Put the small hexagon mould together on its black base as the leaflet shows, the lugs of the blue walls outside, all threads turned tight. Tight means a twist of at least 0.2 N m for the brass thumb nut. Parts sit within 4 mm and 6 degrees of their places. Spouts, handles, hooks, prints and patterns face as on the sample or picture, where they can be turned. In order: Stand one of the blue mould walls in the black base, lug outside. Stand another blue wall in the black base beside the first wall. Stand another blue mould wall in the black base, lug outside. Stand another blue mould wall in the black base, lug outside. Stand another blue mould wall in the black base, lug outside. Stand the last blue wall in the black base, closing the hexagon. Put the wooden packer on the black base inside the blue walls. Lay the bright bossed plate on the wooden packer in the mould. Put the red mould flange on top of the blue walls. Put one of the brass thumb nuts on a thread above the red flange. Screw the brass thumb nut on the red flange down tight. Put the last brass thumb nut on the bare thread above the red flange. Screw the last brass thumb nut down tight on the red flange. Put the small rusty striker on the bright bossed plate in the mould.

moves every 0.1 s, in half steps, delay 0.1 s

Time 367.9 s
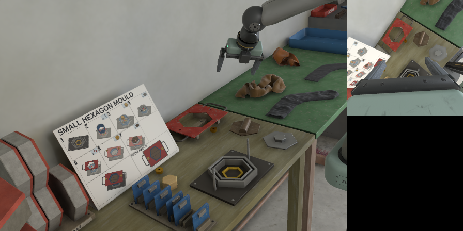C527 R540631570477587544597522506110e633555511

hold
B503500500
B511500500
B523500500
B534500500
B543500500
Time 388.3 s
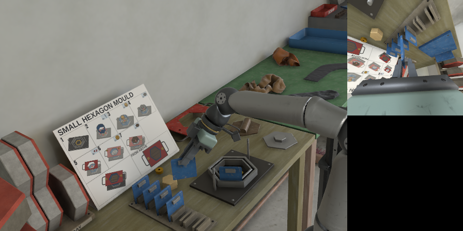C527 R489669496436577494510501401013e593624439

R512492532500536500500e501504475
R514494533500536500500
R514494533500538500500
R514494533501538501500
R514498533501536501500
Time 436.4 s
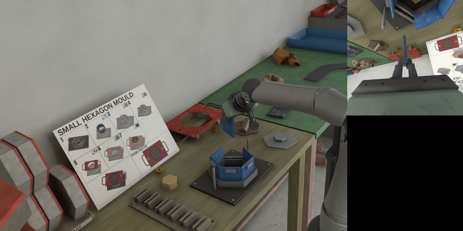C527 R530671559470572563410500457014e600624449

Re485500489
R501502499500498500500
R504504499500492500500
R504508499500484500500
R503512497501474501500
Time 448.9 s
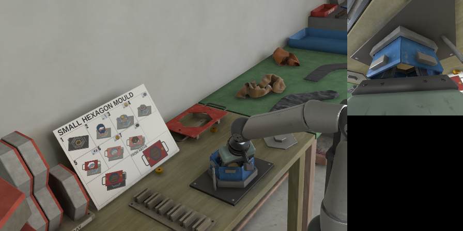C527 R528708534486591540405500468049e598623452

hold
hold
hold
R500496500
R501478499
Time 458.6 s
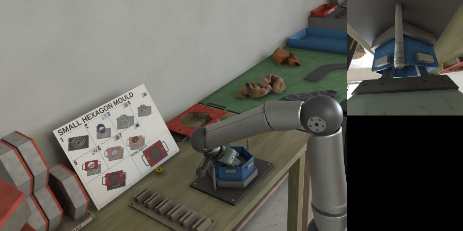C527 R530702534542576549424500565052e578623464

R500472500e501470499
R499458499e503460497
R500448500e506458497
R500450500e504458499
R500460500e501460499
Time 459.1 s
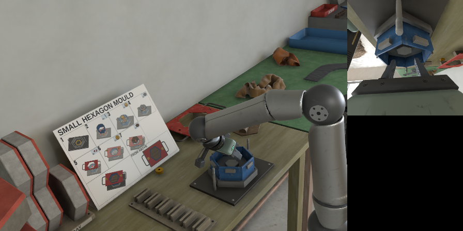C527 R530691534542576549424500565052e579615464

R500462500e500460500
R500462500e500460500
R500462500e500460500
R500462500e500460500
R500460500e500460500
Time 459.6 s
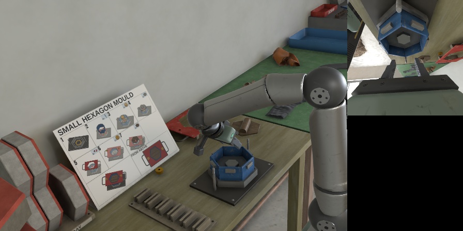C527 R530681534542576549424500565052e579604464

R500462500e500460500
R500472500e497460503
R500486500e497474503
hold
hold
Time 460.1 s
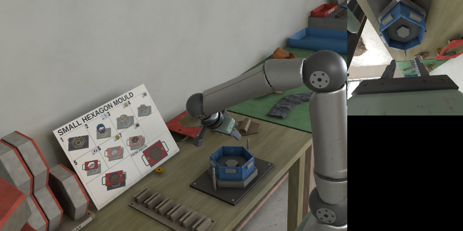C527 R530673534542576549424500565052e578594464

hold
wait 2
B498500500
B491500500
B482500500
B472500500
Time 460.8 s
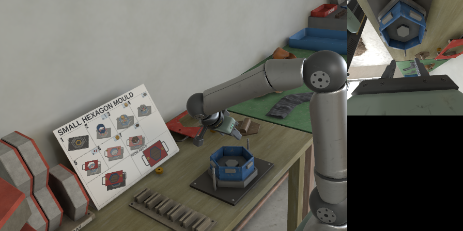C527 R531673535542576550424500565052e579594465

B464500500
B457500500
B451500500
B445500500
B440500500
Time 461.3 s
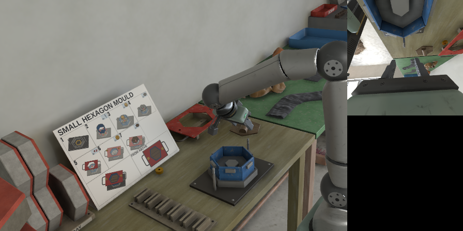C527 R544673550542576550424500565052e593594481

B436500500
B434500500
B432500500
B431500500
B432501500
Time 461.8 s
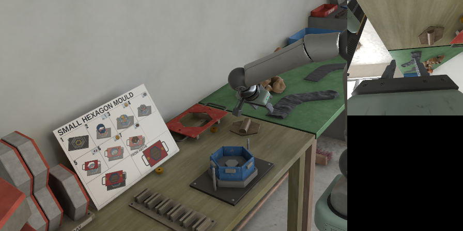C527 R567673578542576549424500565052e616594508

B434501500
B436499500
B440500500
B445501500
B451500500
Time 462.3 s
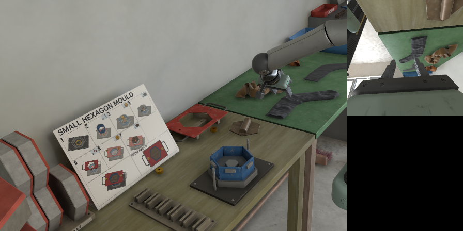C527 R591673605542576549424500565052e640594536

B457500499
B465500499
B473500500
B481500501
B490500500
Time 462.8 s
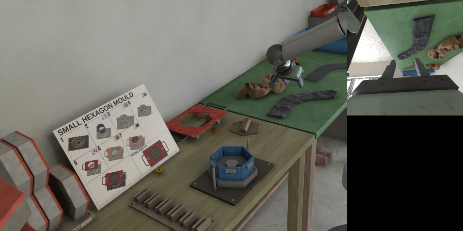C527 R606673622542576549424500565052e654594552

hold
hold
hold
hold
R482502510497500503482
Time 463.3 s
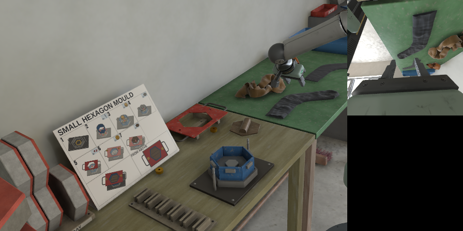C527 R607673624542576549424500565052e656594554

R465506521493500507500
R452514527484500515500
R447516528476500521500
R444518531475500523500
R442520531473500524500
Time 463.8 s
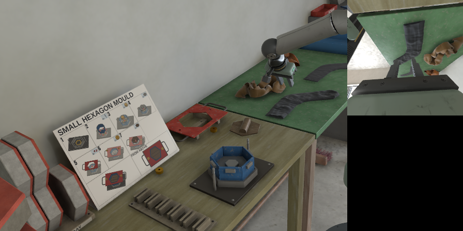C527 R597676629534585540424500565034e649596560

R440520529473500524500
R440520529473500524500
R442518528473500524500
R442518528473500524500
R442518528472498525500
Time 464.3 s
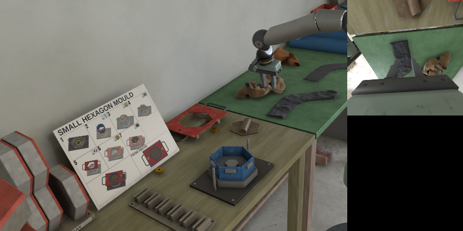C527 R581681637513598516424500565034e639600571

R440518529472498525500e477530564
R442516528473500524500e479534567
R442516528473500524500
R442516528473500524500
R440516529473500524500
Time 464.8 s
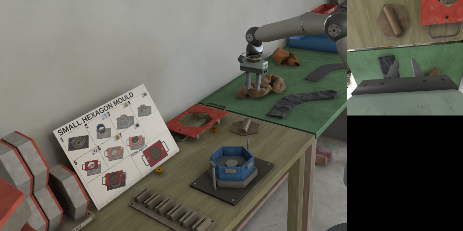C527 R565686645491599489424500565034e632609588

R439514528473500524500
R442514528473500524500
R442516528472502525500
R442516528472502525500
R442516528473500524500
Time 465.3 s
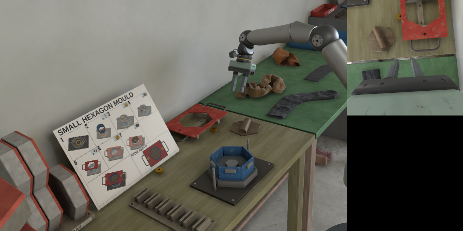C527 R548690653469588464424500565034e626624607

R442518525473500524500
R441524524475500523500
R444528521479500519500
R458534510487500512500
R475530499
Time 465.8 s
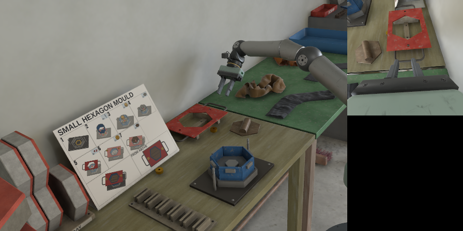C527 R532695660453569445424500565034e617651622

R487518498
hold
R501504501
hold
R500500500
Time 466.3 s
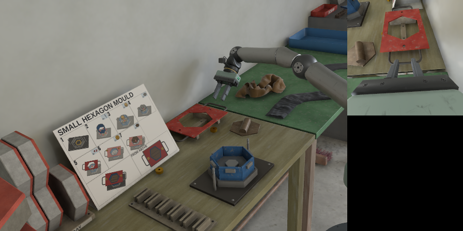C527 R529700660451567443424500565034e615656624

hold
hold
hold
R491512487
R482522473
R476528470499500501500
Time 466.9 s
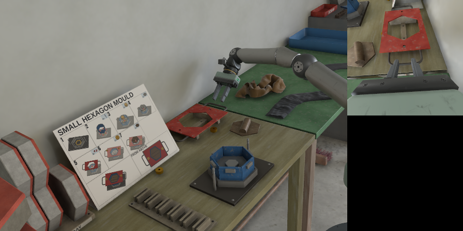C527 R527702658452567443424500565034e615655623

R476530473497502503500
R475532472493502504500
R475526472491500508500
R479522476490500509500
R484516479490500509500
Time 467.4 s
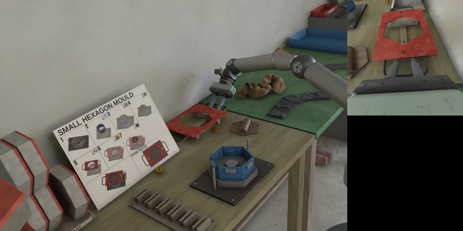C527 R521710650448561440424500565034e614655622

R488512487490500509500
R491502490490500509500
R495496494490500509500
R497490497490500509500
R497482497490500509500e511512515
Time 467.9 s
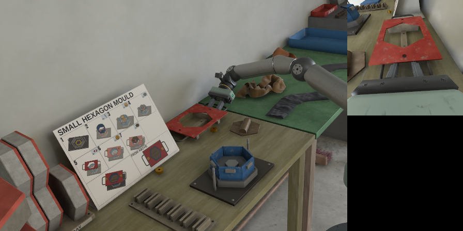C527 R518711647444550434424500565034e614659624

R500472497490500509500
R507460499
R518448500
R533446492
R546446480
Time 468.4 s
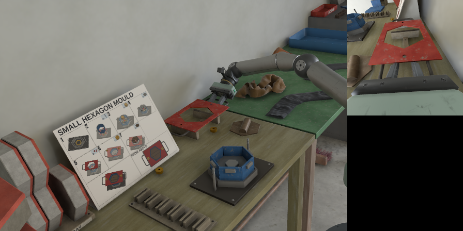C527 R521703646442547433424500565034e618656625

R557448468
R562454458
R564462448
R561464443
R556468434
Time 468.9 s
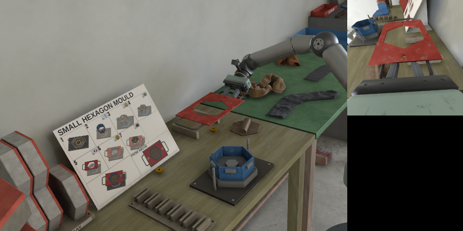C527 R537693635442547433425500566034e632634619

R547470426
R537476419
R529480415e535458464
R520482415
R513484413
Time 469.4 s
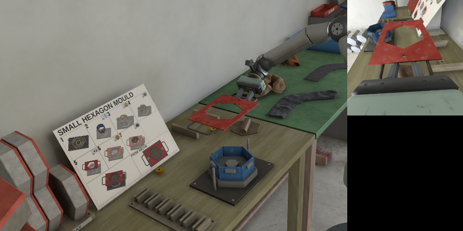C527 R547687614442547434425500566034e643616606

R505488410
R502490409
R499492409
R498494411
R495492410e504486475
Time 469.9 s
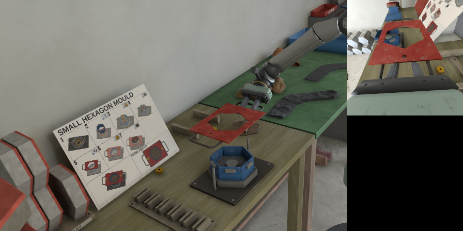C527 R548686589442547434425500566034e646606592

R495492410
R498494411
R497496409
R496500412
R496508420
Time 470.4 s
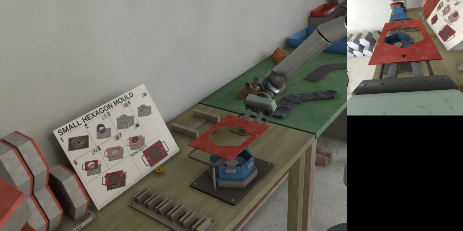C527 R547686564442547434425500566034e647601581

R499514445
R500518470
R499510490
R500502497
hold
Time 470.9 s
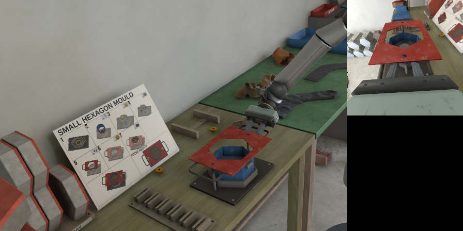C527 R546691553442547433425500566034e644601579

hold
hold
R500502500493498507500e497512530
R500510500
R501512501
R501510501493500507500
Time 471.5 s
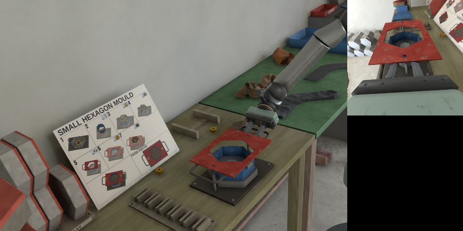C527 R546693553443547433424500565034e644602582

R501510501
R500510500
R500508500
R500506500
R501506499497500503500
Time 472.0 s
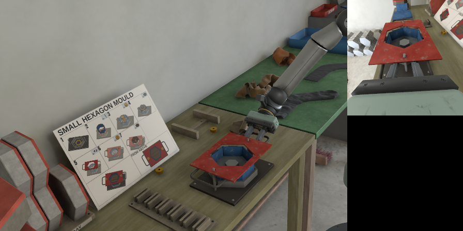C527 R546698553443546433424500565034e641604586

R500508497500500500500
R501508499503500497500
R503508503507500493500
R504506504512500489500
R504506507515500487500
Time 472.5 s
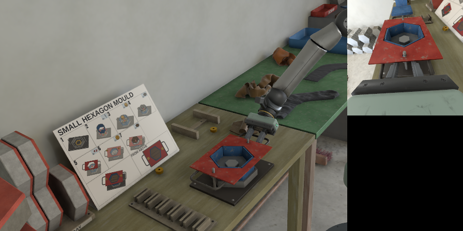C527 R547700553444552435424500565034e641604584

R503502503510500491500
hold
hold
R512488513
R524472530
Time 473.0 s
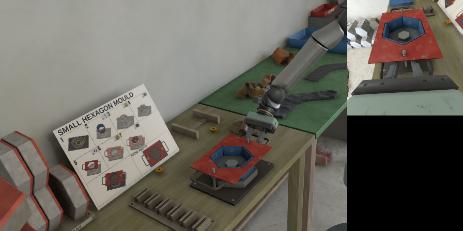C527 R547701554448560439424500565034e641602580

R537458545
R541452555501498499512
R519464561506492495500
R490484560512484489500
R476500554516478488500e472520547
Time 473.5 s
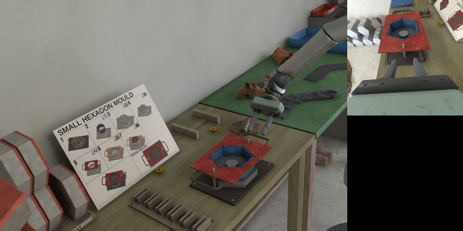C527 R555691566450562439422500563046e648598573

R472506544521474487500e466522546
R471508542522474486500
R470510538522474488500
R468512539523476490500
R467512541523476490500
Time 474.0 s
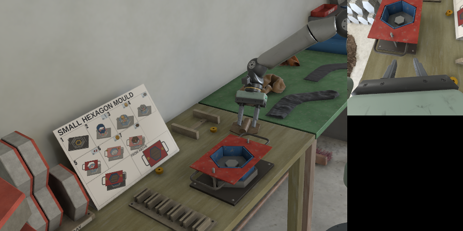C527 R547692579473578443410500543046e638604584

R467510541525474491500
R467512541526474493500
R467512538524474494500
R465512539524474494500
R464512540524474497500
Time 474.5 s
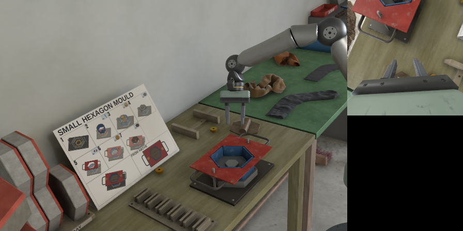C527 R538695590492590458402500520046e624612588

R464512540526476499500e460528506
R465512542527476500500
R464514540525474501500
R464516538525474501500
R462518539525474501500
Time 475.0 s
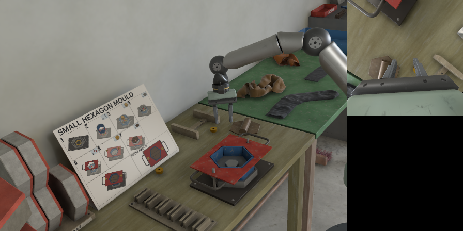C527 R528699602501598480400500495046e612620589

R462520539525476504500
R464526538521480505500
R474530525511488503500
R486532515504496502500
R494520505
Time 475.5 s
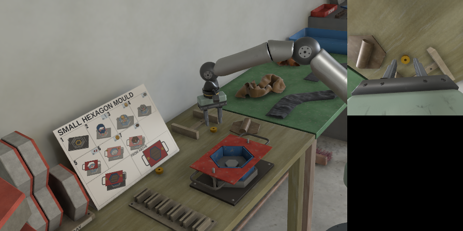C527 R519705611500600499403500475046e604627588

R499508499
R500502500
hold
R500500500
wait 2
R503504500500504500500
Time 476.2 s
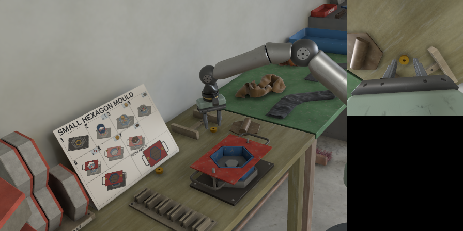C527 R518708612500600500403500475046e603628589

R503508500500510500500
R501512501500516500500
R501516501500516500500
R504520502500510500500e500506508
R503522500
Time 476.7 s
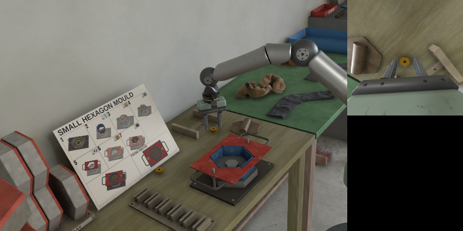C527 R519711612500600500401500485046e603628588

R500516500
hold
hold
R500500500500500500460
R500500500500500500460
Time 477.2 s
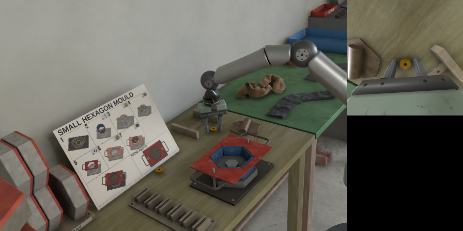C527 R519714612500600500401500487046e603629589

R500500500500500500469
hold
R500496500
R501480499
R503462492500498500500
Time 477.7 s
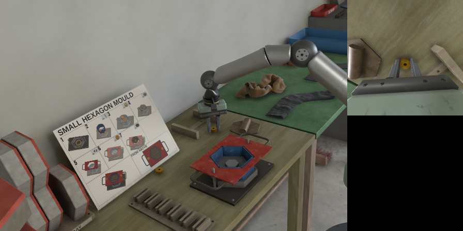C527 R519713612500600500401500487027e603629589

R513450472500488500500
R521446452500478500500
R526448442500470500500
R528456438499468499500
R529460436499466499500
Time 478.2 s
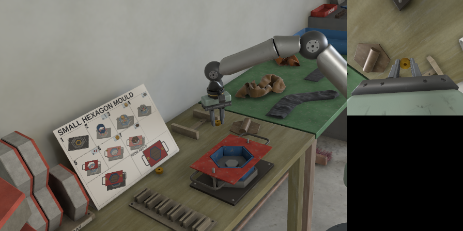C527 R524700601499600500405499469027e609620584

R529462436500466500500
R529462434500466500500e535468479
R531462432500466497500
R531464435500466497500
R529466434500466500500
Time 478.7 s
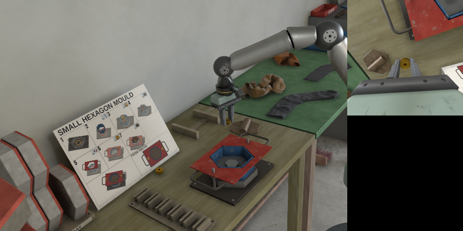C527 R532689583500600500420500440027e619610577

R529466434499466501500
R529464434500466500500
R529468434499466499500
R531470432499466499500
R531476432500470500500e530482479
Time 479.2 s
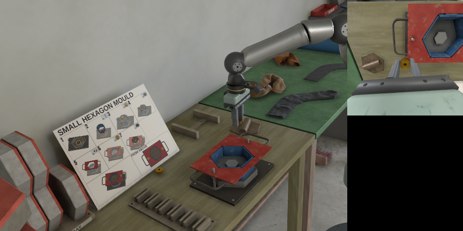C527 R540680565500600500444500417027e628603569

R529486434500476500500
R519506456500486500500
R510520475
R505516493
R500506500
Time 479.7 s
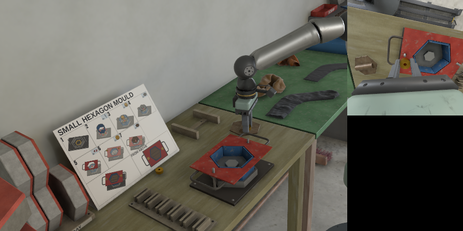C527 R546681552500600500457500409027e633600564

hold
R500502500
hold
R500500500
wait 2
R500512500
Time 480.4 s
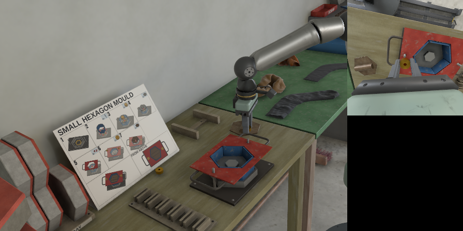C527 R546681552500600500457500410027e633600564

R501526501499500499500
R501530501
R503528500
R501522499
R500516500
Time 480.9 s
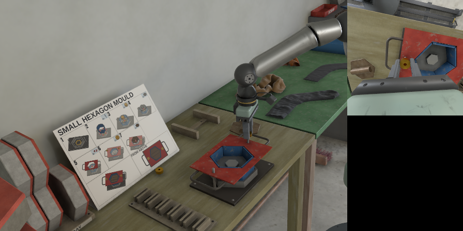C527 R547688553500600500457500410027e632601565

R500514500
R500514500
R500512500
R500508500
R500504500
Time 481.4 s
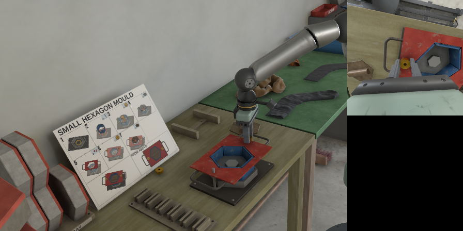C527 R547691553500600500457500410027e630602566

hold
hold
R500502500500544500500
R500502500500588500500e501498489
R499502499500602500500
R500502500500602500500
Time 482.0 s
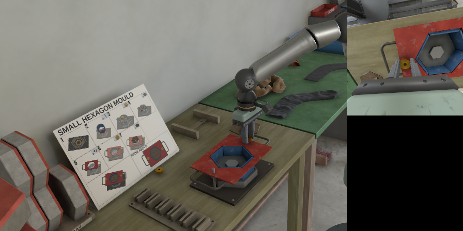C527 R546692552500600500424500435027e630601564

R499502501500602500500
R499502501500602500500
R499502501500604500500e500498492
R499502501500604500500
R499502501500602500500
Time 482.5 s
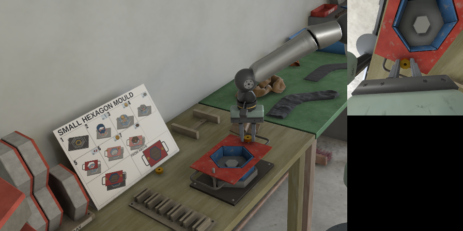C527 R546692552500600499404500527027e630601560

R499502501500602500500
R500502503500604500500
R501502501500596500500e502500493
R501502501500560500500
hold
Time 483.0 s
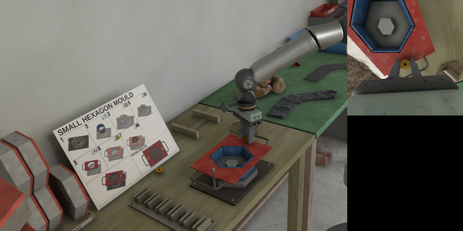C527 R546692553499600499463500593027e630600557

hold
hold
R500502500501500499512
hold
hold
hold
